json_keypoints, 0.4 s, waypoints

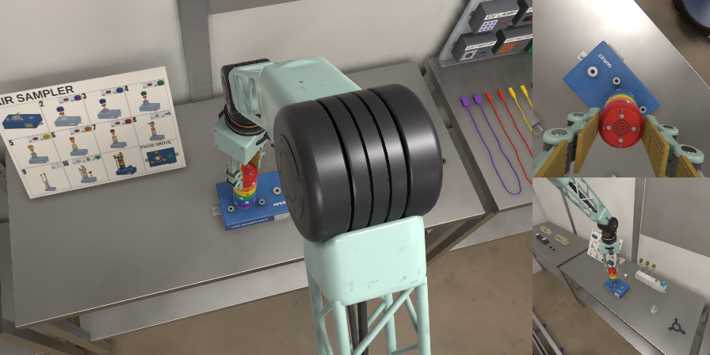R 811 11 1079, 0 0 -100, -64 77 0, 57. Base. Camera 318 148 2151, 39 -15 -91, -25 -97 5
{"arm": {"points": [811.1, 10.7, 1198.7, 835.6, -18.4, 1078.6, 786.5, 40.7, 1078.9]}, "base": [0.0, 0.0, 0.000]}

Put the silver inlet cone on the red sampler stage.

{"arm": {"points": [811.1, 10.7, 1198.6, 839.5, -23.2, 1078.5, 782.6, 45.5, 1078.7]}, "base": [0.0, 0.2, 0.000]}
